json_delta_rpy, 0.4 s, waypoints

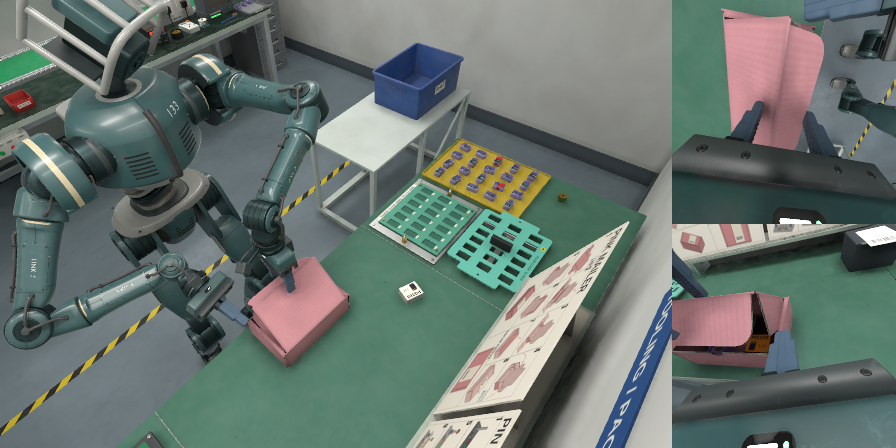R 455 -124 891, 89 13 -43, 15 -99 1, 0. L 479 -4 944, 7 -1 -100, -99 14 -7, 56. Base. Camera 974 -324 1755, -46 49 -74, 77 64 -6

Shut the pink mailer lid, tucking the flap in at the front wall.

{"right": {"position": {"x": 7.2, "y": 1.6, "z": -12.5}, "rotation": {"roll": -0.4, "pitch": 5.0, "yaw": 1.6}}, "left": {"position": {"x": 2.2, "y": 0.8, "z": -14.2}, "rotation": {"roll": -1.5, "pitch": -12.1, "yaw": 0.1}, "grip": 0.47}, "base": {"forward": 0.0, "left": 0.1, "turn_left": 0.0}}
